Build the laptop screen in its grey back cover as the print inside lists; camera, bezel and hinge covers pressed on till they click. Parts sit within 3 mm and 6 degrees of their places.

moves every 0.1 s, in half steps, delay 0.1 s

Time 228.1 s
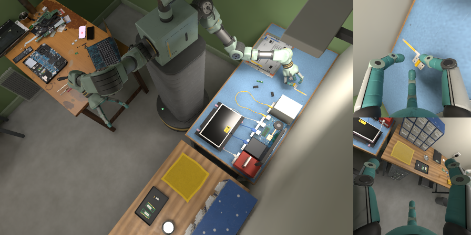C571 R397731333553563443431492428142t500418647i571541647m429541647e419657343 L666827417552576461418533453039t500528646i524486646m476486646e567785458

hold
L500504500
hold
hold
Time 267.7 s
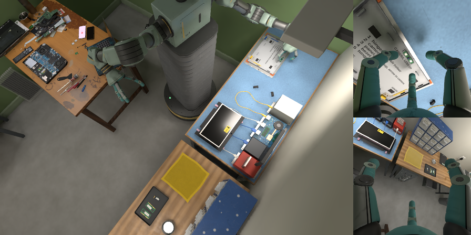C571 R415731363553563443431492428142t500418647i571541647m429541647e438657373 L660830472507600495579491439086t500552650i544475649m456475650e600775517

Lt500520496
Lt500509498
hold
hold
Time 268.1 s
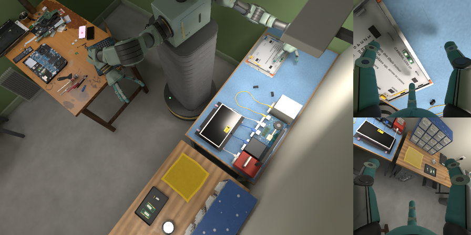C571 R415731363553563443431492428142t500418647i571541647m429541647e438657373 L660830472507600495579491439142t500582647i570459647m430459647e600775517

L491482502497498497500t500497500i498501499m502501500
L484468503493498493500t500487500i491505500m509506500
L468458507488498484500i491506500m510506500
L454458509483498475500t500490500i491506500m509506500
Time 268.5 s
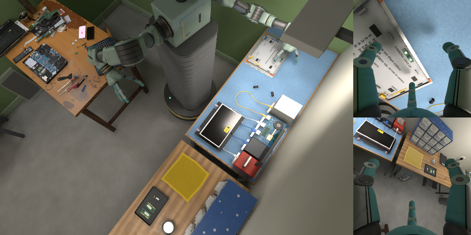C571 R415731362553563443431492428142t500418647i571541647m429541647e438657373 L659827472509599493579489440133t500574647i565463647m435462647e599776519

L438464512478496466500t500494499i491505499m509505499
L430470512474496462500t500495500i491505500m509505500e422546602
L423476513471496459500t500495500i491505500m510506500e405550598
L421480511470496457500t500494500i490506500m510506500e392554589
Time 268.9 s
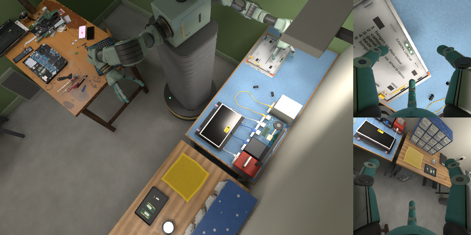C571 R415731363553563443431492428142t500418647i571541647m429541647e438657373 L651822473526595483576469443110t500565647i554469647m446469647e592780532

L420484512469496456500t500492500i490505500m510506500e381554580
L421490511469496456500t500492500i490505500m510506500e370554570
L421492514469498456500t500492500i490506500m510506500e360552563
L423496513469498456500t500492500i490506500m510506500e350546554
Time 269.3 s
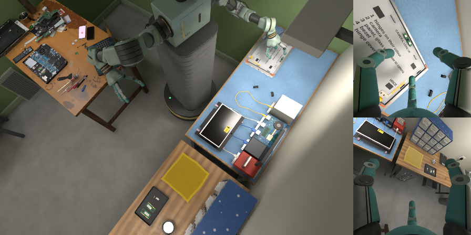C571 R415731363553563443431492428142t500418647i571541647m429541647e438657372 L640820474547583470568445452086t500556647i542475647m458476647e575788545

L423498515469496456500t500492500i490506500m510506500e342540545
L424500514469496456500t500492500i489506500m511506500e335532537
L424504514469496456500t500488500i489506500m511506500e330524528
L426506513470498457500t500488500i489506500m511506500e329518516
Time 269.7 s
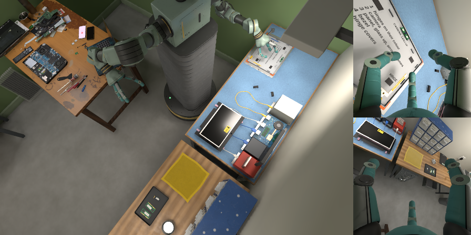C571 R415731363553563443431492428142t500418647i571541647m429541647e438657372 L630820475564565459554424463061t500546647i530482647m470483647e552795553

L430508512471498459500t500488500i490506500m506504500e341510505
L437510511474498464500t500488500i495503500m505503500e357506493
L449512508479498470500t500487500i496502500m504502500
L460512506483500478500t500499499i497502499m503502499
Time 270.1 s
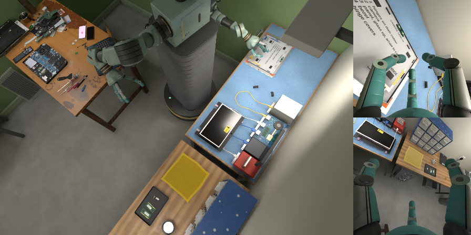C571 R415731362553563443431492428142t500418647i571541647m429541647e438657372 L620821476576544452537410476037t500531647i521488647m478488647e528797555

L474512504488500484500t500497498i493504497m508504497
L484510503t500499499i499501499m501501499
L493508504t500493499i496502498m504502498
Lt500493499i496503498m504502498
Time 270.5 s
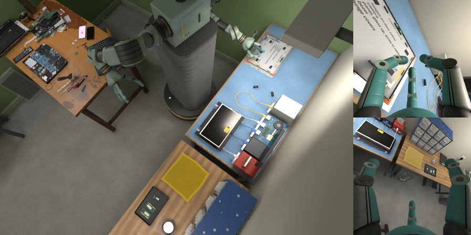C571 R415731362553563443431492428142t500418647i571541647m429541647e438657372 L616823477579535450529406481027t500526645i516490645m483490645e517797553

hold
Lt500501501i504498502m496498502
Lt500502501i503498502m497499502
Lt500498500i499500500m502501500
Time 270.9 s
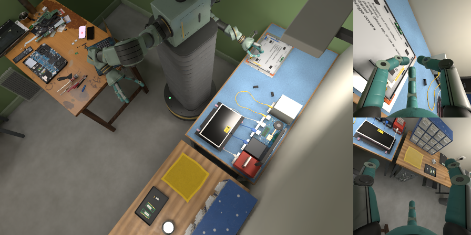C571 R415731362553563443431492428142t500418647i571541647m429541647e438657372 L615823477579534449529406482022t500522645i515492645m485491645e516797552

Lt500501501i501499501m499499501
Lt500500501i503498501m497498501
hold
L501498501
hold
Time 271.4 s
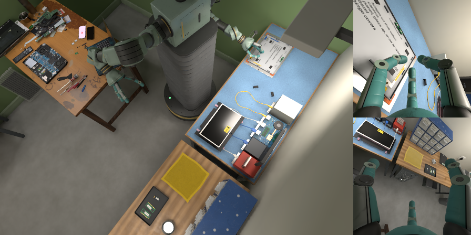C571 R415731362553563443431492428142t500418647i571541647m429541647e438657372 L615823477579534449529406482027t500522646i518489646m482489646e516797552

hold
B500498500
B501494499
B502487499
B503480498
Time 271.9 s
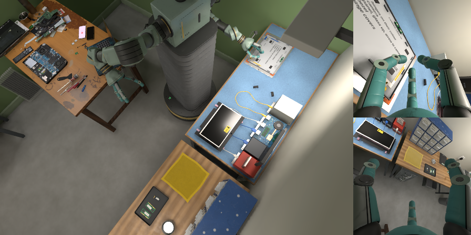C571 R415731362553563443431492428142t500418647i571541647m429541647e437657372 L615823476579534449529406482027t500522646i519489646m481489646e515797552

B503473498
B504466497
B505459497
B506454497
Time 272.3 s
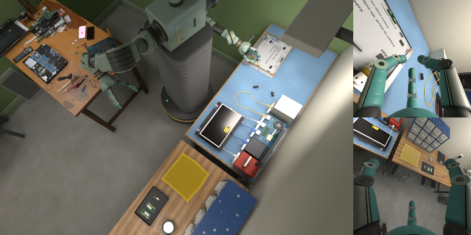C571 R406731354552563442431492428142t500418647i571541647m429541647e430657365 L607823466579534449529406482027t500522646i519489646m481489646e509797544

B507449496
L499498501 B507444496
B508439495
B508436495
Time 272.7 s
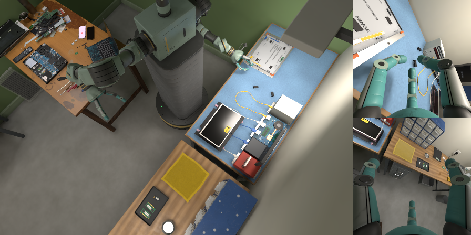C571 R390731339552563442430492429142t500418647i571541647m429541647e415657350 L592823450578534448529406481027t500522646i519489646m481489646e496797529

B509433494
B509431495
B509430495
B509429494
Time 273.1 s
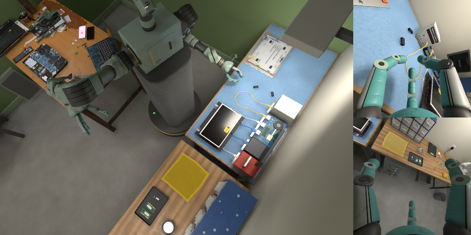C571 R369731320551563441429492430142t500418647i571541647m429541647e395657332 L573823428577534447528406481027t500522646i519489646m481489646e478797509

B509429494
B509429494
B509431495
B508433495
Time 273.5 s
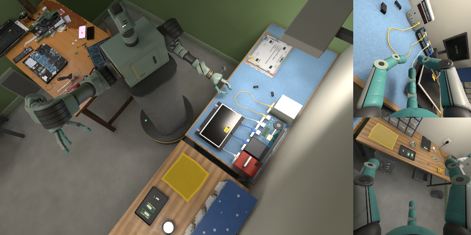C571 R347731301550563440428492431142t500418647i571541647m429541647e373657312 L552823405577534446528406480027t500522646i519489646m481489646e459797488

B508437495
B508440495
B507445495
B506449496
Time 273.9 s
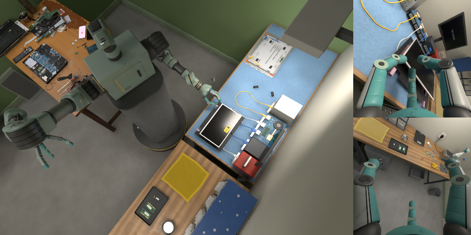C571 R326731284549563440427492432142t500418647i571541647m429541647e353657295 L534823386576534445528406480027t500522646i519489646m481489646e441797470

B506455497
B506460497
B504467497
B503474498
